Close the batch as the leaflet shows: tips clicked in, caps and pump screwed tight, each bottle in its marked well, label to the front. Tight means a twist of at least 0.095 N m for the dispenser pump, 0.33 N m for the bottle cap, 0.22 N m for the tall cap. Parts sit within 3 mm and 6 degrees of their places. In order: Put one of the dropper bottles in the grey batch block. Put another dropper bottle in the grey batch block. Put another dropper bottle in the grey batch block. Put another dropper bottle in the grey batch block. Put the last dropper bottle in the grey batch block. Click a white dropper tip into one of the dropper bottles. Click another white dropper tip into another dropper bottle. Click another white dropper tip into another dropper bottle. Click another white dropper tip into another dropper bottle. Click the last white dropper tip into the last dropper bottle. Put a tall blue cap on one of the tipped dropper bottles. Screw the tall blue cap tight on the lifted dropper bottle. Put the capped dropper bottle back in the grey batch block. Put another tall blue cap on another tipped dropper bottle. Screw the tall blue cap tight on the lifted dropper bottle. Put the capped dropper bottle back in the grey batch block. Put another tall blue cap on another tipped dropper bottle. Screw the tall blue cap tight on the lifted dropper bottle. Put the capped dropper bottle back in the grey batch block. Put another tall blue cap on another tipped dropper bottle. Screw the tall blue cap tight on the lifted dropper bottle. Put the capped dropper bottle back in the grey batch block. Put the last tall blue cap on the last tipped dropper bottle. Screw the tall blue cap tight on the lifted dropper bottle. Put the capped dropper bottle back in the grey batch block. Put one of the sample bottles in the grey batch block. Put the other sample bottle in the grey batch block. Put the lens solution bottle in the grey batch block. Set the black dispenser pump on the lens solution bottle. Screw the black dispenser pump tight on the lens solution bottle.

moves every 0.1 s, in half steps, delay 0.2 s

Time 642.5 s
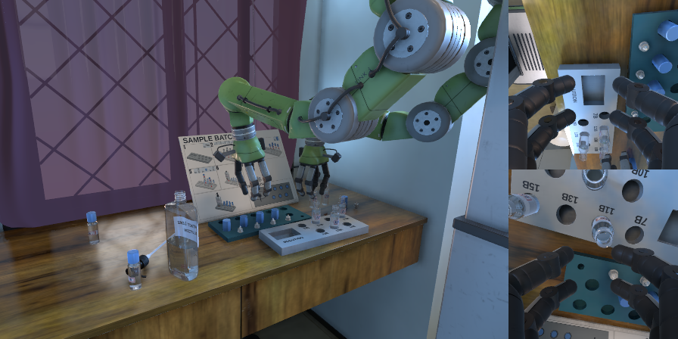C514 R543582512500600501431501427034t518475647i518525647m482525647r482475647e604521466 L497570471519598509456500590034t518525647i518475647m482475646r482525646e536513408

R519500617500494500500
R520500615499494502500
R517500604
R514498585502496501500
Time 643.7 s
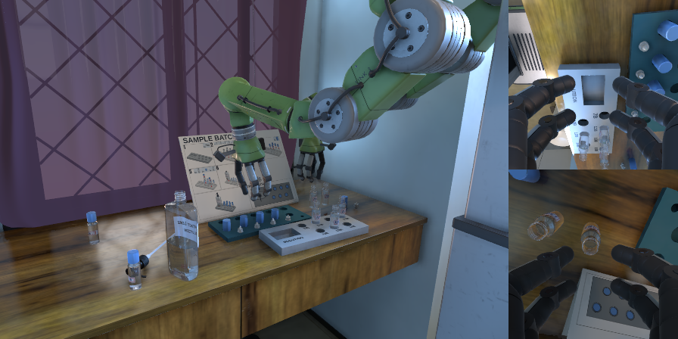C514 R548583555500600499436500423034t518475647i518525647m482525647r482475647e594505495 L497570471519598509456500590034t518525647i518475647m482475646r482525646e536513408

R500540504
R502532501t500503500i500497500m500497500r500503500
R503518499t500508500i500492500m500492500r500508500
Rt500504500i500497500m500497500r500503500
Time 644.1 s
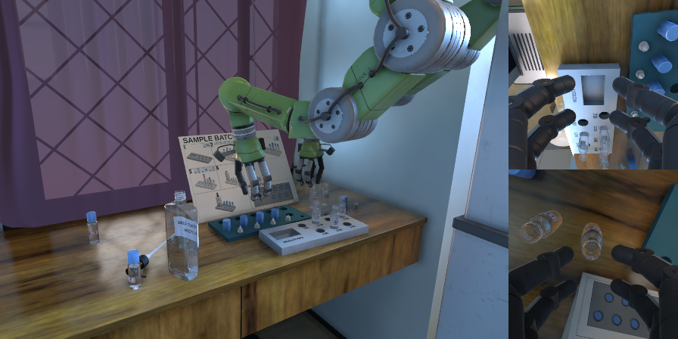C514 R548588556500600499436500423034t518475647i518525647m482525647r482475647e592503497 L497570472519598509456500590034t518525647i518475647m482475646r482525646e536513408

R501498498t500505499i500493498m500493498r500507498
R502498496t500502500i500498500m500498500r500502500
Rt500505500i500496500m500496500r500504500
Ri500497501m500497501r500503501
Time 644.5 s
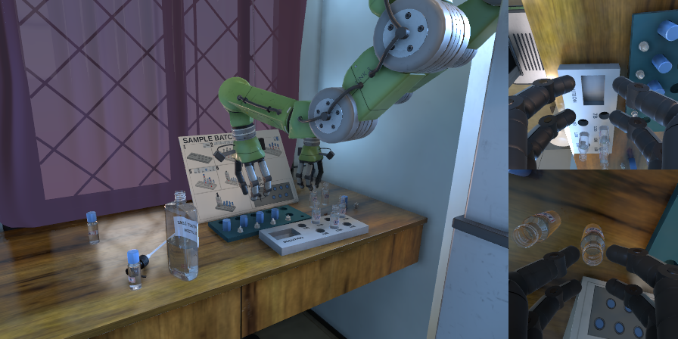C514 R548591556500600499436500423023t518481646i518519646m482520646r482480646e591502498 L497570471519598509456500590034t518525647i518475647m482475646r482525646e536513408

Rt500504500i500496500m500496500r500504500
Rt500503499i500496499m500496499r500504499
Rt500506498i500491497m500492497r500508497
R502494496500498500500t500509496i500487494m500489495r500511495
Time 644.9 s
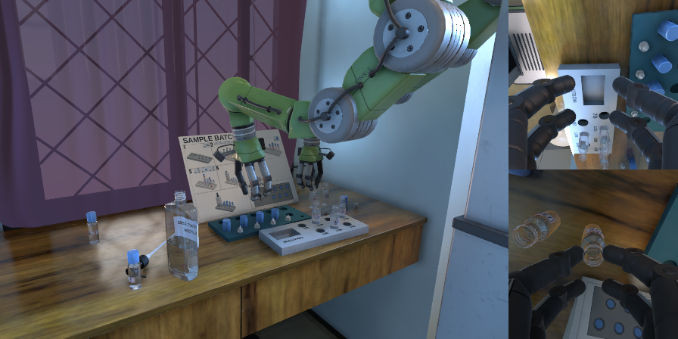C514 R548591556500600500436500423015t518485647i518516647m482515646r482485646e591502498 L497570471519598509456500590034t518525647i518475647m482475646r482525646e536513408

R502476496
R501454494500496500500t500509496i500487495m500493497r500507497
R500428479500492500500m500495499r500505499
R499408459500490500500
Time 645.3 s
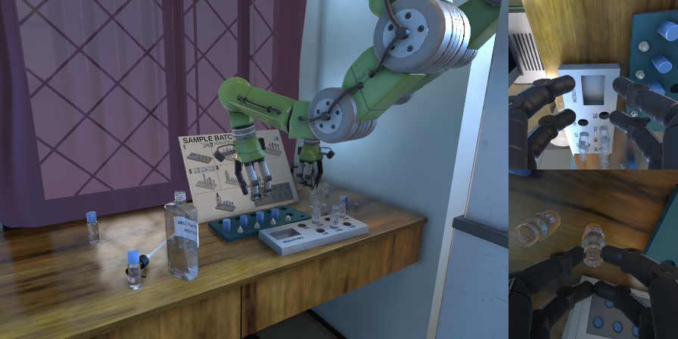C514 R548589556500600500437500422012t518486646i518514646m482507643r482493643e592503497 L497570471519598509456500590034t518525647i518475647m482475646r482525646e536513408

R495414429500488500500t500509497
R492432405498486499500
R490454388496486498500
R488466382496486498500t500508497i500489496m500497498r500503498
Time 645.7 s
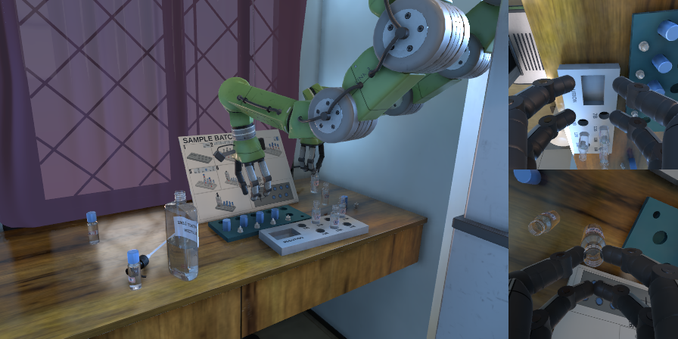C514 R547573548499600501442500418012t518487646i518514646m482506644r482494644e597509488 L497570472519598509457500590034t518525647i518475647m482475646r482525646e536513408

R488474382498488499500t500506497i500491497m500499499r500501499
R488474382498488499500t500505498i500492498m500501500r500499500
R489476381498486499500i500493498
R489480381496486498500t500507497i500490496m500498499r500502499
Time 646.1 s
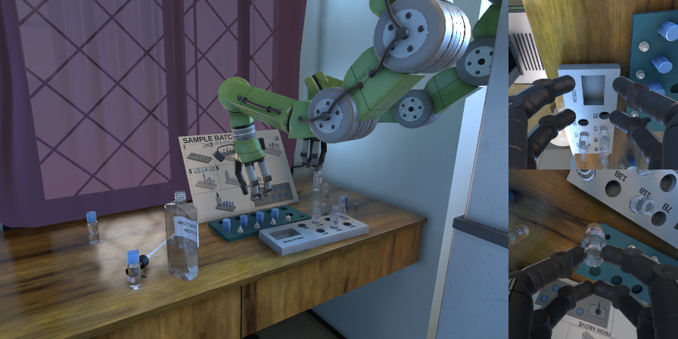C514 R545565525499600501450500413012t518487646i518515646m482507643r482493643e601515473 L497570471519598509456500590034t518525647i518475647m482475646r482525646e536513408

R489498385496486498500t500508497i500488496m500496499r500504499
R491524395498488499500
R495562425498488499500t500509497i500487496m500496499r500504499
R499590456498488499500t500508498i500488496
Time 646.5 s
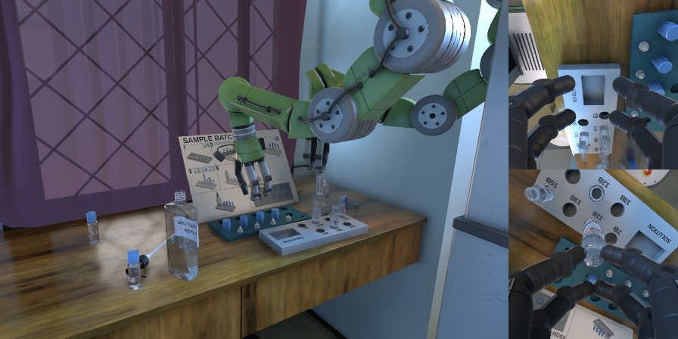C514 R542561501500600500459500409012t518487646i518515646m482507643r482493643e606517462 L497570471519598509457500590034t518525647i518475647m482475646r482525646e536513408

R500590479498488499500t500507497i500490496m500499499r500501499
R501572494499492502500t500505498i500492497m500501500r500499500
R501540498499496502500t500504498i500494498m500502501r500498501
R503514499t500503499i500495498m500503501r500497501
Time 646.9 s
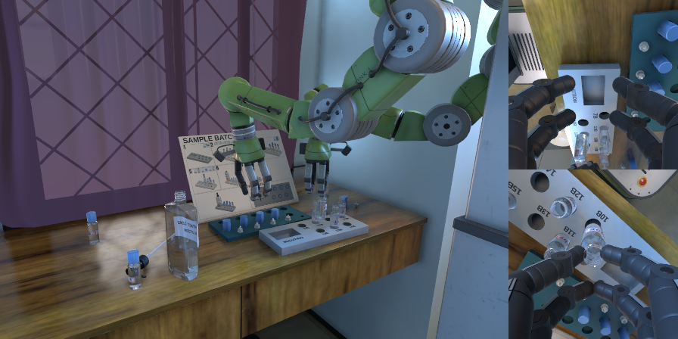C514 R542577490501600500467500406012t518487647i518515647m482507644r482493644e610523457 L497570471519598509456500590034t518525647i518475647m482475646r482525646e536513408

Ri500496498m500503501r500497501
Ri500496499
hold
Rt500505498i500493498m500498500r500502500
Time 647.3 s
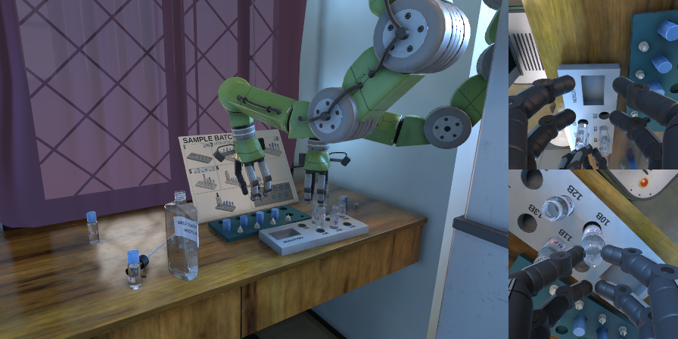C514 R542582490501600499469500405013t518486647i518515647m482509645r482491645e611524457 L497570471519598509456500590034t518525647i518475647m482475646r482525646e536513408

Rt500506498i500491497m500497499r500503499
hold
Rt500505498i500492497
Rt500504499i500494498m500501501r500499501
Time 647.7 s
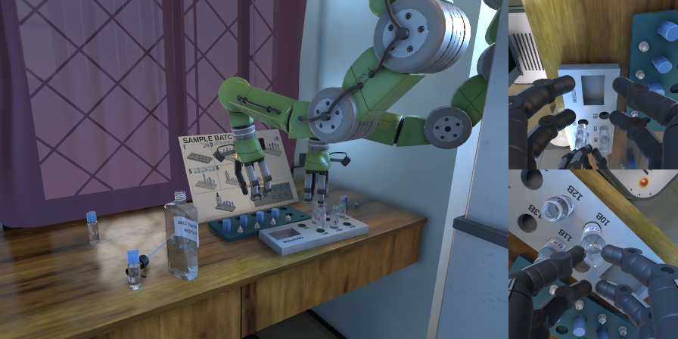C514 R542582490501600499469500405013t518486647i518515647m482509645r482491645e611524457 L497570471519598509456500590034t518525647i518475647m482475646r482525646e536513408

Rm500502501r500498501
Rt500503499i500495498m500503501r500497501
Ri500496499
Rt500503499i500497499m500502501r500498501
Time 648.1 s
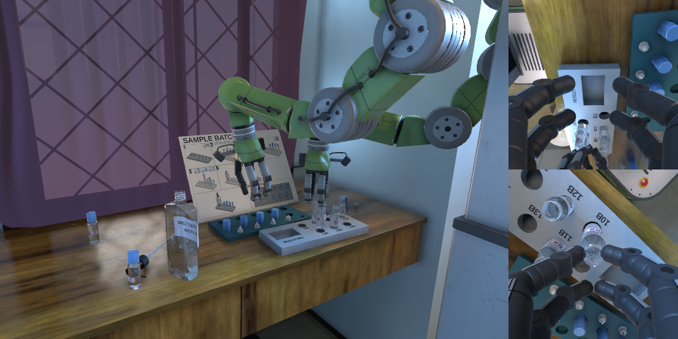C514 R542582490500600499469500405013t518486647i518515647m482509645r482491645e611524457 L497570471519598509456500590034t518525647i518475647m482475646r482525646e536513408

Rm500502501r500498501
Rt500502499
R503500499
R503510499
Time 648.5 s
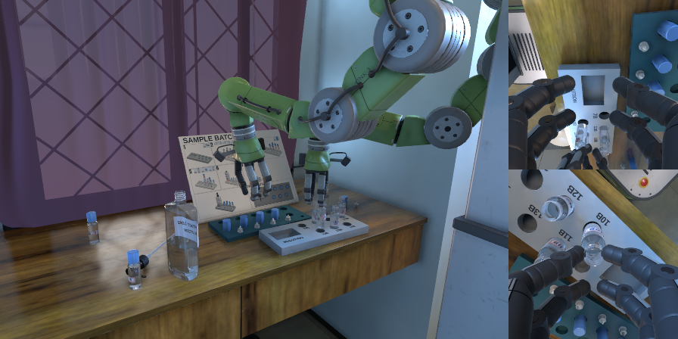C514 R542582490501600499469500405014t518486647i518516647m482511646r482489646e611524457 L497570471519598509456500590034t518525647i518475647m482475646r482525646e536513408

R503524499501500503500i500497499m500501500r500499500
R503530499
R502530501
R503518499t500504499i500495498m500498499r500502499
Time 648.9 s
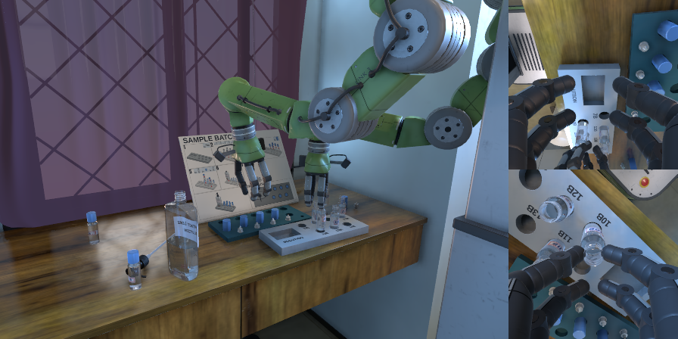C514 R542585490500600500469500405014t518486647i518516647m482512646r482488646e611524457 L497570471519598509456500590034t518525647i518475647m482475646r482525646e536513408

Ri500494498m500497499r500503499
R501500498t500505499i500493498m500496499r500504499
Rt500505498
Rt500503499i500495499m500499500r500501500
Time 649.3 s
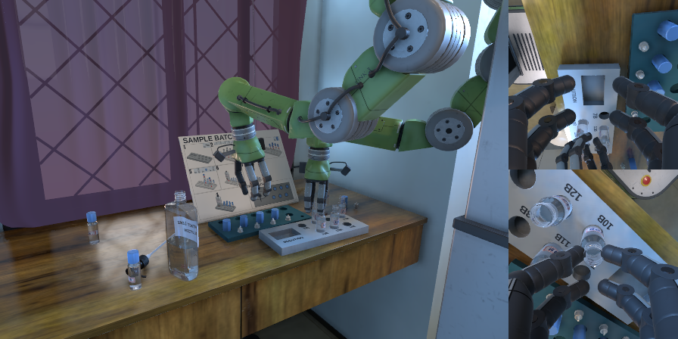C514 R542589490500600500469500405013t518486647i518515647m482511646r482489646e611525456 L497570471519598509456500590034t518525647i518475647m482475646r482525646e536513408

Rt500501499i500498499m500501500r500499500
R503500499t500499500i500501500m500502500r500498500
Rt500499500m500503500r500497500
Rt500498500i500502500m500504500r500496500
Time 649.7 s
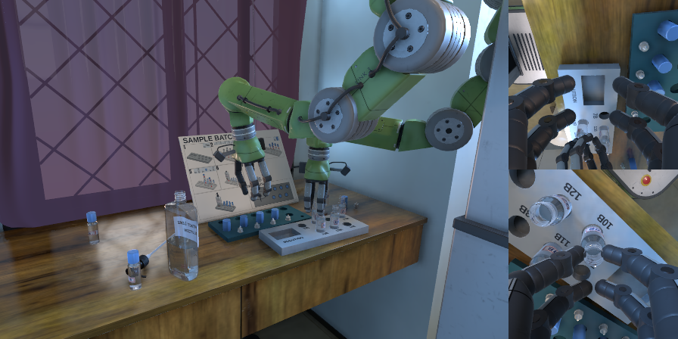C514 R542589490499600500469500405013t518486647i518515647m482509645r482491645e611525456 L497570471519598509456500590034t518525647i518475647m482475646r482525646e536513408

Rt500497500i500503500m500504500r500496500
Rt500494500i500505500m500506501r500494501
Rt500491500i500509500m500511501r500489501
Ri500506500m500510501r500490501
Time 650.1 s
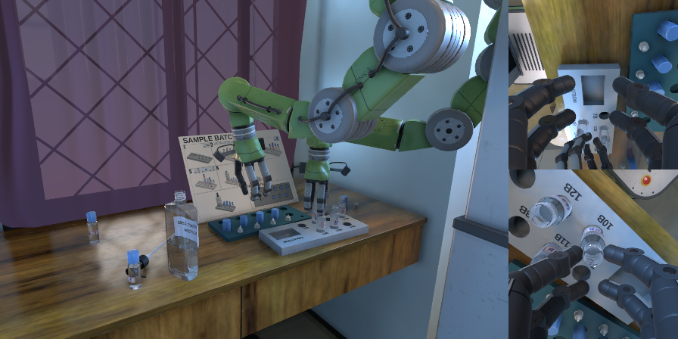C514 R542589490499600500469500405018t518484647i518517647m482513645r482487645e611525456 L497570471519598509456500590034t518525647i518475647m482475646r482525646e536513408

Rm500508501r500492501
hold
hold
hold
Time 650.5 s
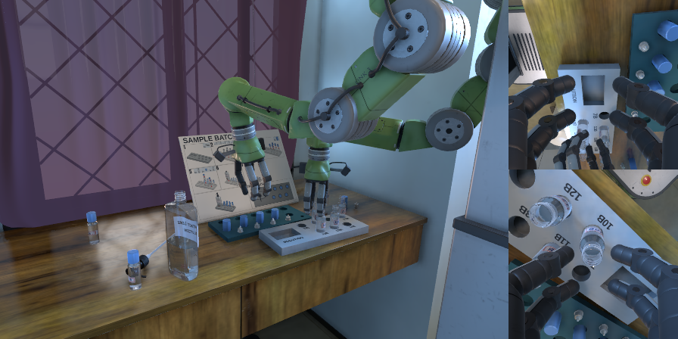C514 R542589490499600500469500405033t518475647i518524647m482523646r482477646e611525456 L497570471519598509456500590034t518525647i518475647m482475646r482525646e536513408

hold
hold
hold
hold
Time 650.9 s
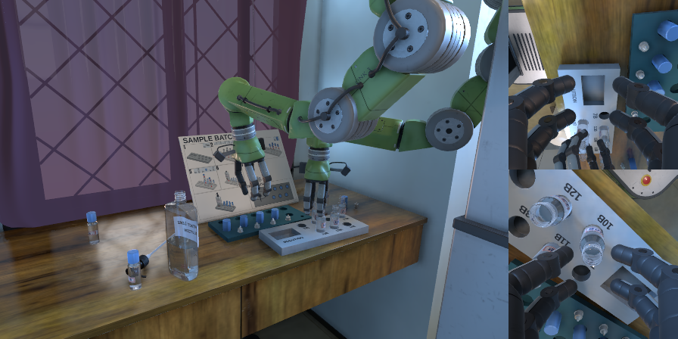C514 R542589490499600500469500405034t518475647i518525647m482525647r482476647e611525456 L497570471519598509456500590034t518525647i518475647m482475646r482525646e536513408

R501486498
R503470499
R504454509500508500500
R509448521500516500500
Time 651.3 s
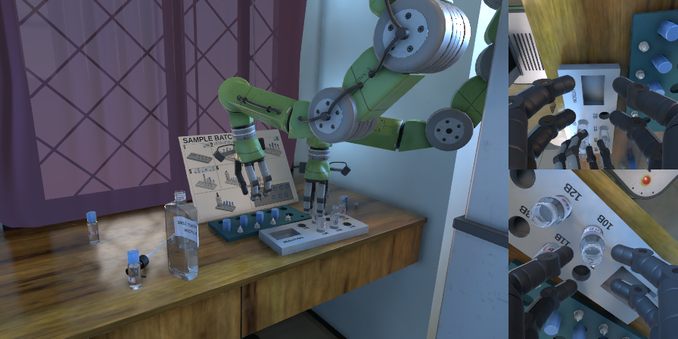C514 R542588490499600500469500405034t518475647i518525647m482525647r482475647e611525456 L497570471519598509456500590034t518525647i518475647m482475646r482525646e536513408

R517462548500526500500
R525484577501532498500
R530500596501538498500
R531506603500542500500
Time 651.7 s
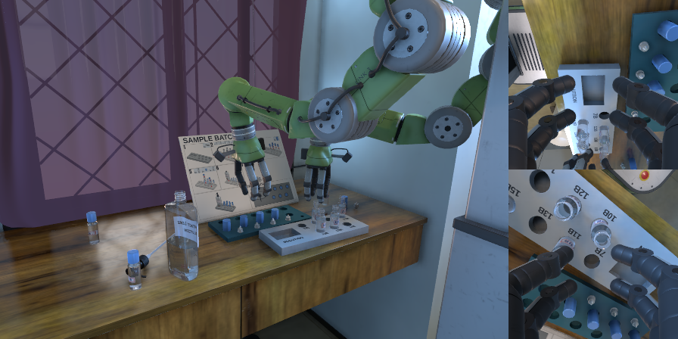C514 R543579495499600500459500409034t518475647i518525647m482525647r482475647e611523458 L497570471519598509456500590034t518525647i518475647m482475646r482525646e536513408

R533506604500542500500
R534504605501542498500
R534504605503542499500
R534504605502542501500
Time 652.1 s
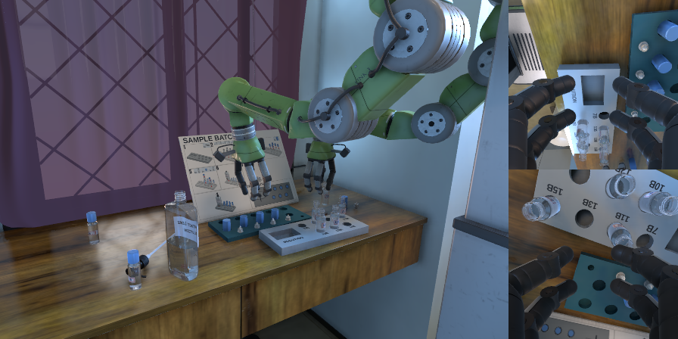C514 R549580516499600499435499424034t518475647i518525647m482525647r482475647e608522466 L497570472519598509456500590034t518525647i518475647m482475646r482525646e536513408

R534506605502542501500
R532506606503542499500
R533504604503542499500
R532504601503540499500
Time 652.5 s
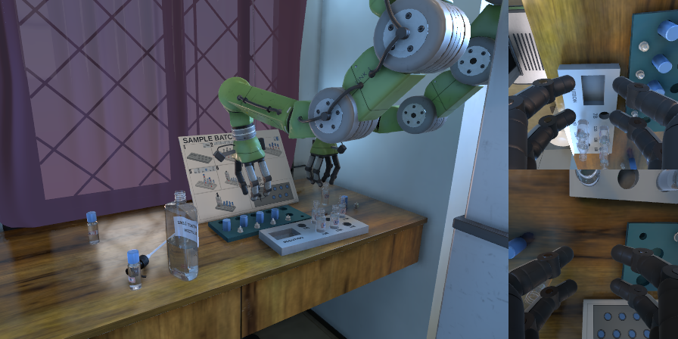C514 R556581538499600499415499448034t518475647i518525647m482525647r482475647e605518479 L497570471519598509456500590034t518525647i518475647m482475646r482525646e536513408

R529504586502534501500
R521502566502526501500
R512498536503516499500
hold
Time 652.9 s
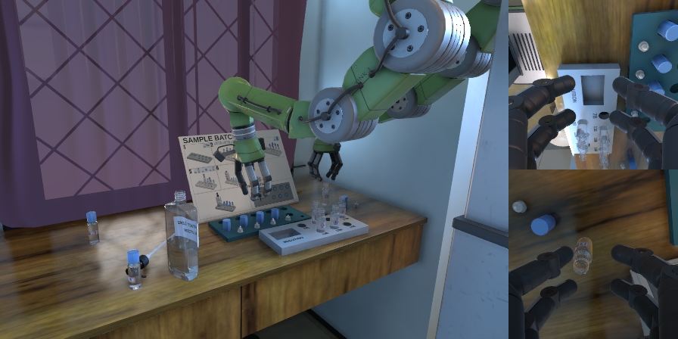C514 R562583559500600499404500474034t518475647i518525647m482525647r482475647e602510494 L497570472519598509456500590034t518525647i518475647m482475646r482525646e536513408

hold
hold
hold
hold
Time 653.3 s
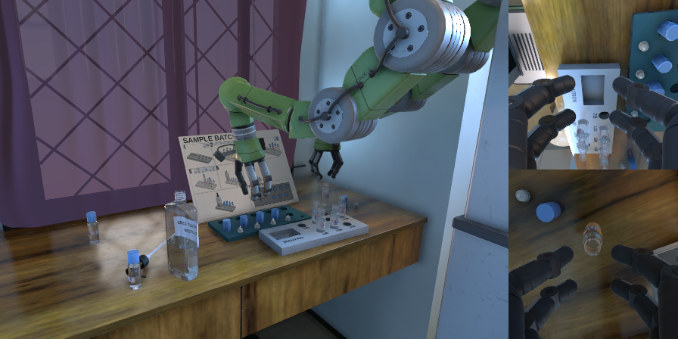C514 R563583564500600500402500481034t518475647i518525647m482525647r482475647e601507498 L497570471519598509456500590034t518525647i518475647m482475646r482525646e536513408

R501518503
R501536507
R502540505
R502532501
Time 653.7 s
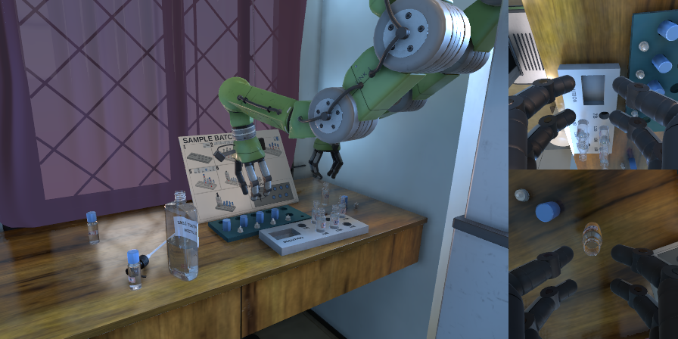C514 R563584565500600501402500481034t518475647i518525647m482525647r482475647e601506498 L497570471519598509456500590034t518525647i518475647m482475646r482525646e536513408

R503518499
hold
R502498496
Rt500504500i500496500m500497500r500503500
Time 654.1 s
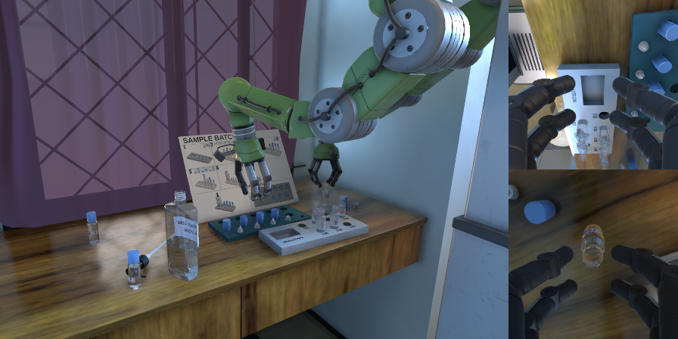C514 R563591566500600500402500480034t518475647i518525647m482525647r482475647e599503502 L497570472519598509456500590034t518525647i518475647m482475646r482525646e536513408

Rt500509500i500491500m500492500r500508500
Rt500502499i500497499m500498499r500502499
Rt500506498i500491497m500492498r500508498
Rt500504500i500496500m500496500r500504500
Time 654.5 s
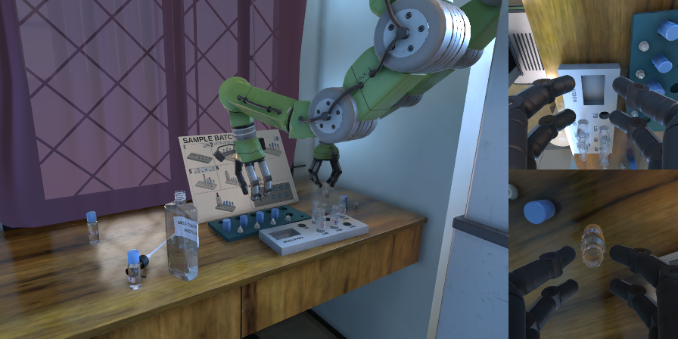C514 R563591565500600501402500481027t518478647i518522647m482522647r482478647e599504501 L497570471519598509456500590034t518525647i518475647m482475646r482525646e536513408

Rt500504501m500497501r500503501
Rt500503501i500498501m500498501r500502501
Ri500498499
Rt500505498i500492497m500492497r500508497
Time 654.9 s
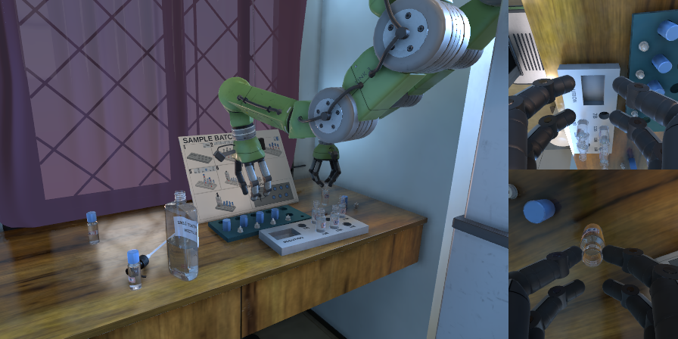C514 R563591566500600501402500481016t518484647i518516646m482517646r482483646e599504501 L497570472519598509456500590034t518525647i518475647m482475646r482525646e536513408

Rt500508496i500487495m500488495r500512495
R501496498t500509496i500487495m500488495r500512495
R501482494t500509496i500487495
R500470487t500509497
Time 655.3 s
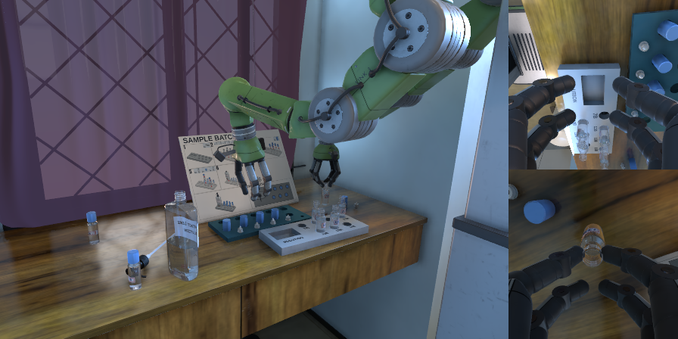C514 R563591566500600501402500481013t518485646i518514646m482510644r482490644e599504501 L497570471519598509456500590034t518525647i518475647m482475646r482525646e536513408

R496470461m500496499r500504499
R490474433
R488476409498502499500
R486476399
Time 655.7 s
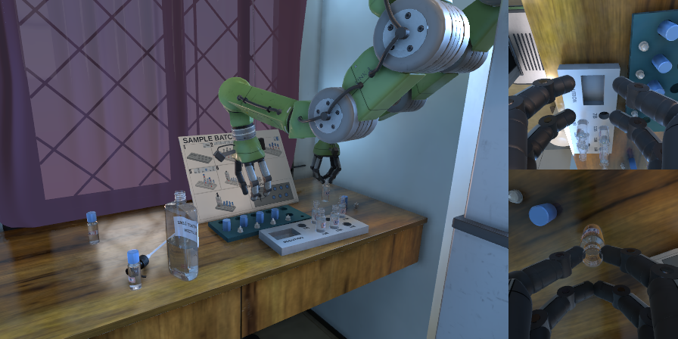C514 R563587562500600501402500481012t518486646i518514646m482506643r482494643e601508496 L497570472519598509456500590034t518525647i518475647m482475646r482525646e536513408

R485478397498502499500
R485478397
R483478396497502501500
R485480397t500508497i500488496m500497499r500503499
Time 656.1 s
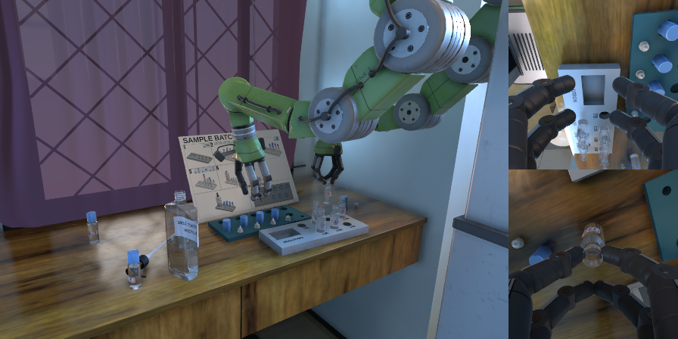C514 R560582543500600501402500482012t518486646i518514646m482506643r482494643e606518480 L497570471519598509456500590034t518525647i518475647m482475646r482525646e536513408

R486488404498502499500i500489496
R488498416498502499500
R492516443t500507497m500498499r500502499
R496528473
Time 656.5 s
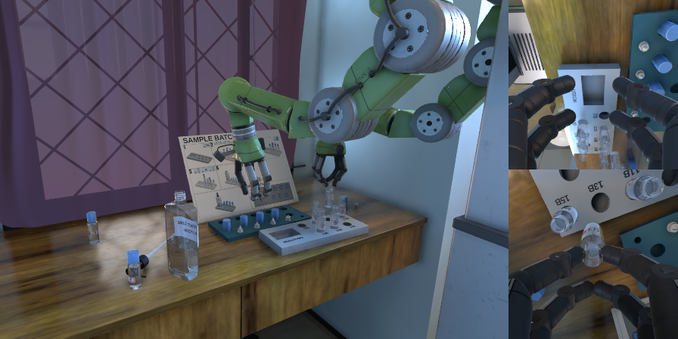C514 R557578522500600501401500483012t518486646i518514646m482507644r482493644e611523467 L497570471519598509457500590034t518525647i518475647m482475646r482525646e536513408

R499522493i500490496
R501508498
Ri500489496
Rt500508497i500488496m500497499r500503499
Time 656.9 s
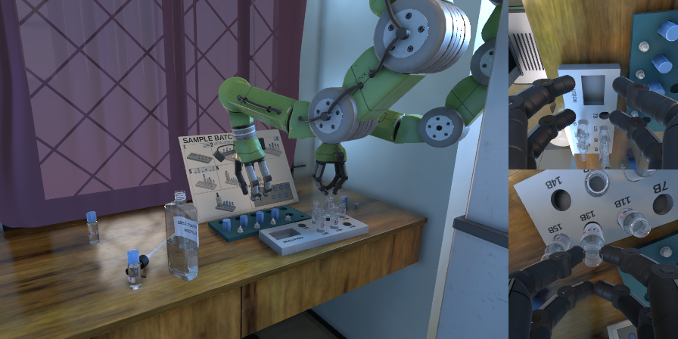C514 R556582515500600500401500484012t518486646i518514646m482507644r482493644e613524463 L497570471519598509456500590034t518525647i518475647m482475646r482525646e536513408

R503500499
R503512499499500502500
R503524499
R503530499499500502500
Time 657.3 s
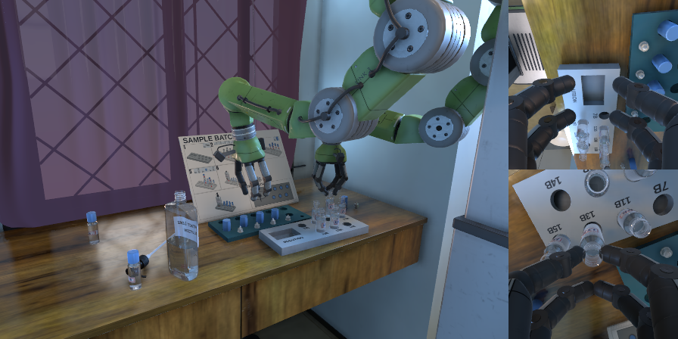C514 R556582515500600500401500484012t518486646i518514646m482507644r482493644e613524463 L497570471519598509456500590034t518525647i518475647m482475646r482525646e536513408

R503528499t500507497i500490496m500499499r500501499
R501516498501500503500
Rt500506498i500491497
Rt500507497i500489496m500498499r500502499
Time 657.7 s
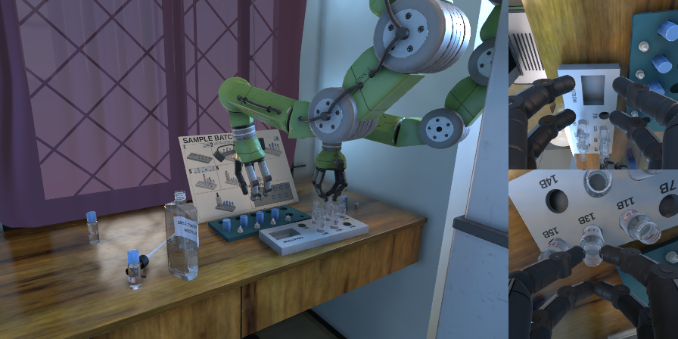C514 R556588515499600499401499484012t518486646i518514646m482507644r482493644e613525463 L497570471519598509456500590034t518525647i518475647m482475646r482525646e536513408

Rt500509497i500487495m500496499r500504499
Rt500507498i500490497m500497499r500503499
Rt500502499i500497499m500499500r500501500
Rt500499500i500501500m500501500r500499500
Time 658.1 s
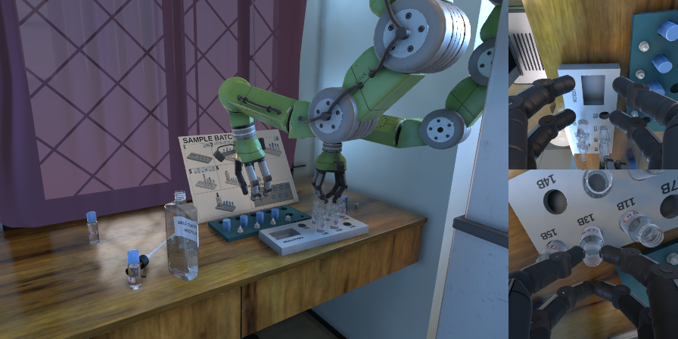C514 R556589514498600499401498484012t518486646i518514646m482507643r482493643e614525462 L497570471519598509456500590034t518525647i518475647m482475646r482525646e536513408

Rt500498500i500501500m500502500r500498500
Rt500498500i500502500m500503500r500497500
Rt500498500i500502500m500503500r500497500
Rt500495500i500506500m500508501r500492501
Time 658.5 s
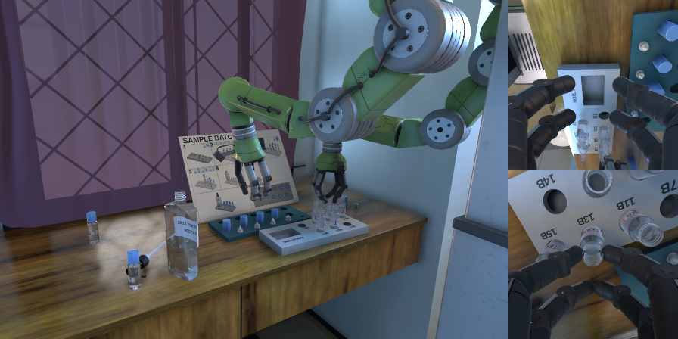C514 R556589515498600499401498484015t518484647i518515647m482508644r482492644e613525462 L497570471519598509456500590034t518525647i518475647m482475646r482525646e536513408

Rt500493500i500509500m500512502r500488502
Rt500494500m500512502r500488502
Rt500496500m500509502r500491502
Rm500506501r500494501
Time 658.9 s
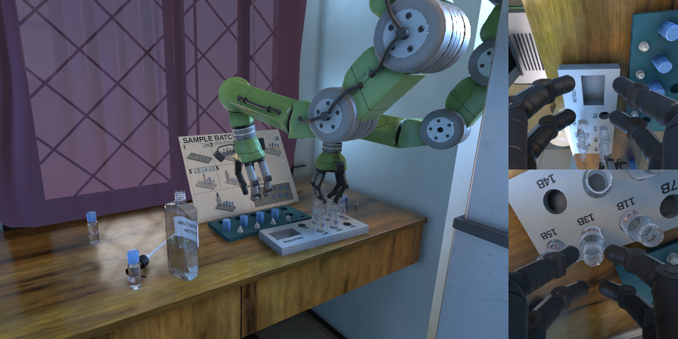C514 R556589515498600499401498484025t518479647i518520647m482515644r482485644e613525462 L497570471519598509456500590034t518525647i518475647m482475646r482525646e536513408

hold
hold
hold
hold
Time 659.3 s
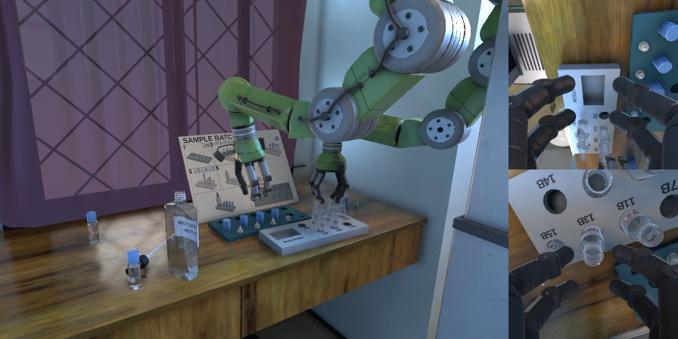C514 R556589515498600499401498484034t518475647i518525647m482524646r482476646e613525462 L497570471519598509456500590034t518525647i518475647m482475646r482525646e536513408

hold
R503496499t500503500i500497500m500498501r500502501
R503484499t500504499i500494498m500495499r500505499
R503470499500502500500t500513495i500481493m500482494r500518494
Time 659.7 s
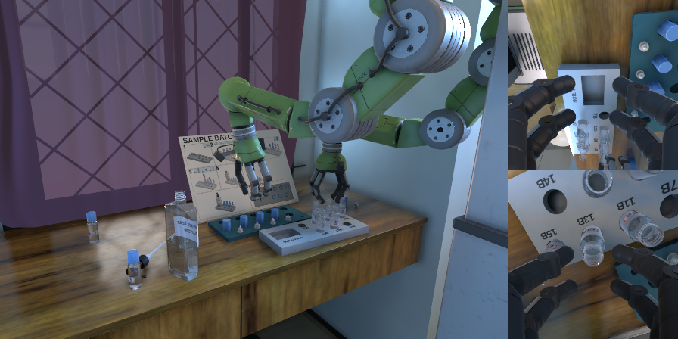C514 R556589515498600499401498484034t518475647i518525647m482525646r482475646e613525462 L497570471519598509456500590034t518525647i518475647m482475646r482525646e536513408

R508456507500512500500t500502499i500497499m500497499r500503499
R519452515500526500500t500498501i500503501m500503501r500497501
R540470535500540500500i500509504
R559494555498550499500i500505502
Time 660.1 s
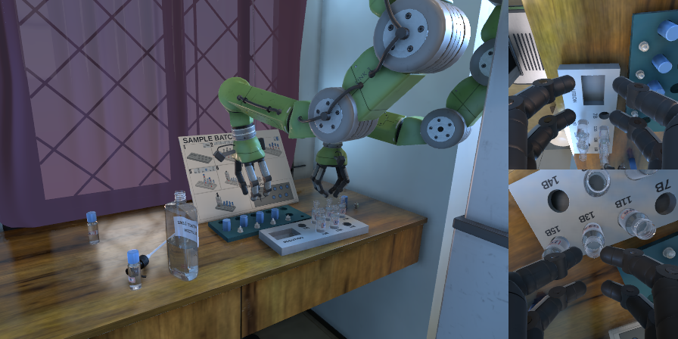C514 R557583515498600500401498487013t518484644i518513643m482514643r482487643e614525462 L497570471519598509456500590034t518525647i518475647m482475646r482525646e536513408

R573512567499556497500
R577516571499562497500
R578516574501564498500
R578516574501564498500
